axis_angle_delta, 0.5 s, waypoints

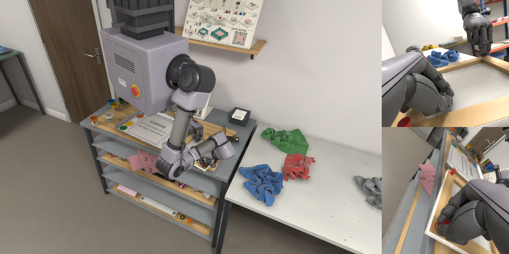R 224 -139 55, 9 9 -99, -6 99 9, 1, tips 15 39 124, 21 54 125, 5 55 125, -12 43 56, -28 40 51. L 354 45 40, -34 -48 -81, -22 88 -42, 0, tips 14 -43 123, 21 -53 126, 5 -51 125, -12 -41 60, -27 -39 54. Base. Camera -489 -709 1019, 57 55 -61, 70 -71 2

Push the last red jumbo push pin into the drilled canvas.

right position: -0.2 0.0 -1.4; rotation: -0.42 0.89 0.16 0.3; gripper: 0.0; thumb: 0.4 2.9 -1.4; index: -0.1 -1.5 -0.6; middle: 0.0 -1.4 -0.8; ring: 0.0 0.0 0.0; little: 0.0 0.0 0.0
left position: -0.3 0.1 -0.5; rotation: 0.80 0.60 0.07 0.6; thumb: 0.0 -0.1 -0.1; index: 0.0 0.3 -0.1; middle: 0.0 0.2 0.0; ring: 0.0 0.0 0.0; little: 0.0 0.0 0.0
base: 0.0 0.0 0.0
